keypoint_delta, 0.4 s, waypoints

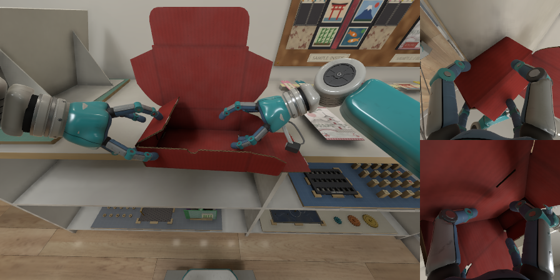R 64 224 288, -81 58 10, -58 -81 0, 75, tips 0 -37 122, 51 0 123, 0 52 123, -58 0 123. L -142 199 239, 64 62 46, -46 -17 87, 101, tips 0 54 124, 51 0 123, 0 -60 123, -53 0 123. Base. Head 0 42. Camera 1065, 0 67 74, 100 0 0

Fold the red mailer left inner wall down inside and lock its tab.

R501510498512515499490484501t500482501i500500500m500500500r506500501 L501500501508506481489499518t500493500i489500500m500513500r513500500 B500500500
